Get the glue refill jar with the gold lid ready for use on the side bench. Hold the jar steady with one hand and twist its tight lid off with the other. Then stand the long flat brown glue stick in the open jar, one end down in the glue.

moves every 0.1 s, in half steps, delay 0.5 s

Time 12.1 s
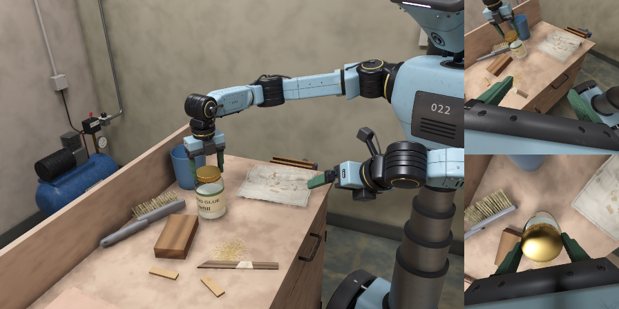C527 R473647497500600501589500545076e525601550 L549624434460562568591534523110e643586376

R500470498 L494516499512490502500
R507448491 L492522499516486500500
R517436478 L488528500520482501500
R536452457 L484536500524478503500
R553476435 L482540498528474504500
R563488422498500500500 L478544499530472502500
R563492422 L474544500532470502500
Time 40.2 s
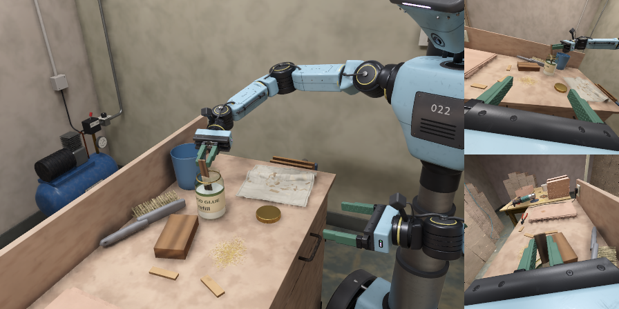C527 R470634490473528408404500528021e542600586 L548639424418516555555500583110e665620373

R504488513
R508476527
R514456544
R518440557
R518432557500498500500
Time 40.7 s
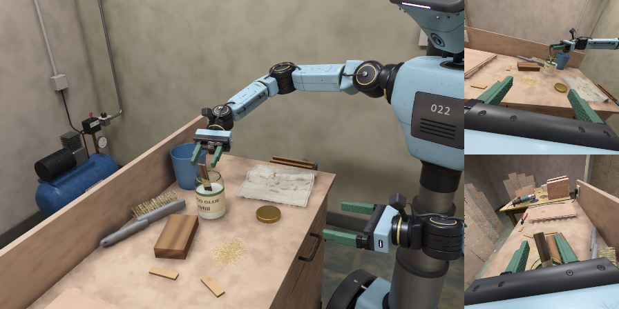C527 R470634490473528408404499528051e542600586 L548639424418516555555500583110e665620373

R517434551
R513446540
R510460530
R504480517
hold
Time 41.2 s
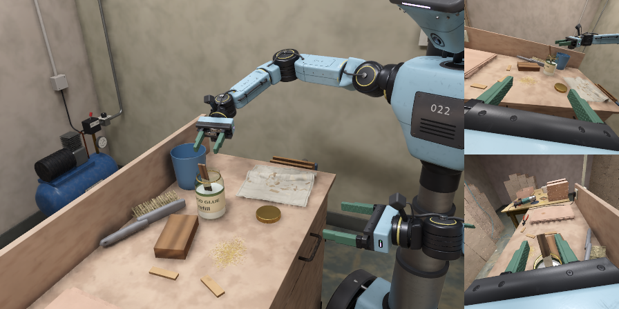C527 R474623501473528408404499528051e548583593 L548639424418516555555500583110e665620373

R498500500
hold
hold
hold
hold
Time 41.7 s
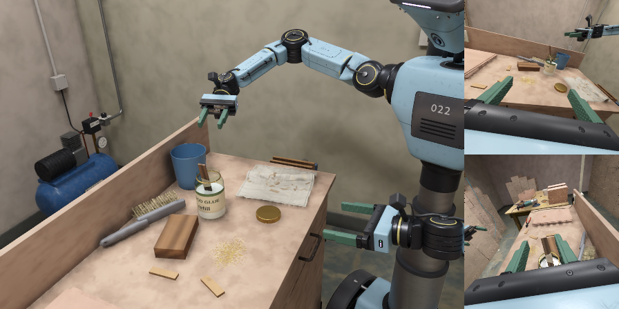C527 R476612509473528408404499527051e553574596 L548639424418515555555500583110e665620373

hold
hold
hold
hold
hold
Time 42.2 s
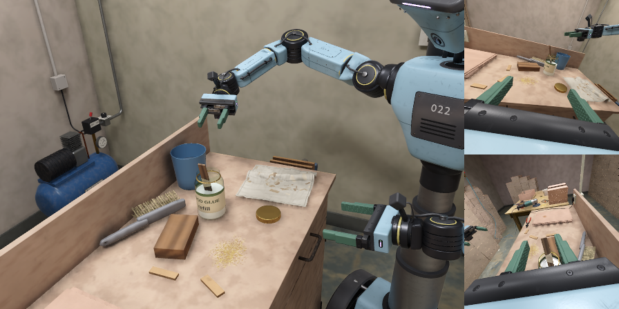C527 R476612509473528408404499527051e553574596 L548639425418516555555500583110e665620373

hold
hold
hold
hold
hold
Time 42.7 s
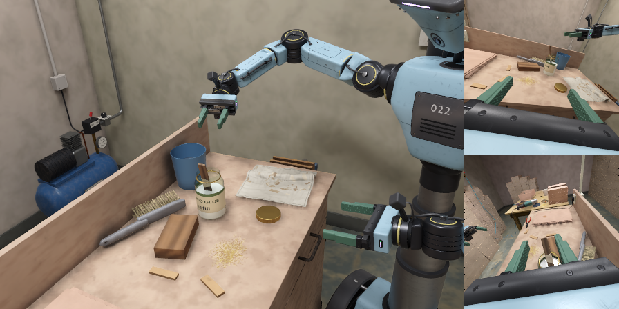C527 R476612509473528408404499527051e553574596 L548639424418516555555500583110e665620373

hold
hold
hold
hold
hold
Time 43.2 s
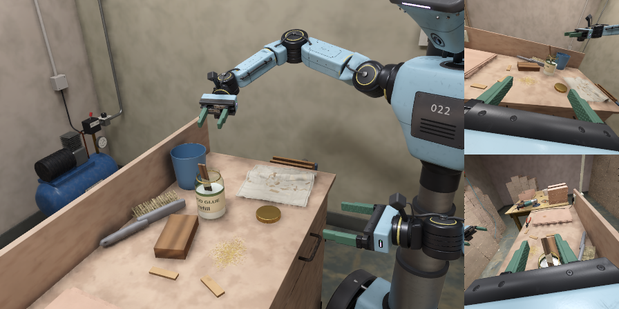C527 R476612509473528408404499527051e553574596 L548639424418516555555500583110e665620373

done
